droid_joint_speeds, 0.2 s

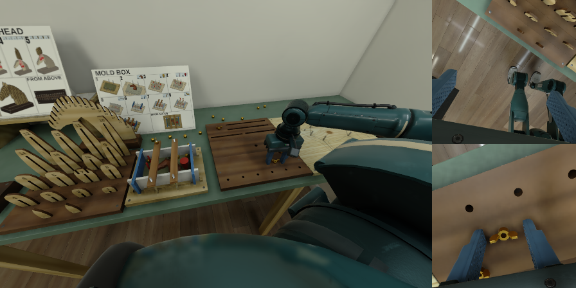R joints 86 100 -99 126 83 -80 -128, 289 -426 12, 0 -1 -100, 44 90 -1, 46. L joints -25 135 37 90 130 -93 25, 437 325 298, 0 0 -100, 0 -100 0, 110. Torso joints 373. Base. Head -31 43. Camera 99 -43 436, 62 -38 -68, -52 -85 0

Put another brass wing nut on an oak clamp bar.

[0.00, -0.02, 0.02, -0.01, 0.01, -0.04, 0.00, 0.94, 0.01, 0.00, 0.00, 0.01, 0.00, 0.00, 0.00, 0.00, -0.001, 0.000, 0.000, 0.00, 0.00, 0.00]
